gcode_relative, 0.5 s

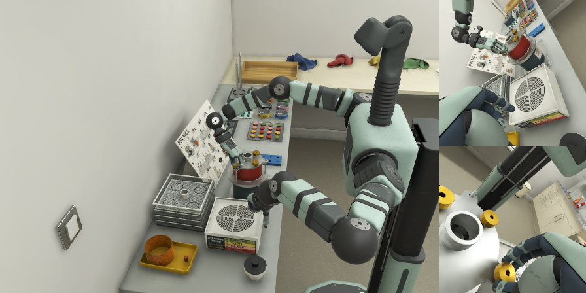R 528 -165 213, 0 0 -100, -83 55 0, 19, tips 12 23 104, 20 55 105, 5 55 105, -8 34 50. L 389 198 293, 0 0 -100, -49 87 0, 41, tips 13 -2 104, 12 -76 106, 5 -37 63, -8 -34 56. Base. Camera 303 1049 1118, 19 -81 -55, -98 -20 -5

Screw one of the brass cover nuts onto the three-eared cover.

T1 G91 G1 X0.4 Y0.4 Z-1.3 A0.2 B-0.1 C-60.5 S3.9
T1 M100 (ring) 0.0 0.5 -1.4
T2 G91 G1 X-0.2 Y-0.8 Z0.2 A0.0 B0.0 C0.0 S41.1
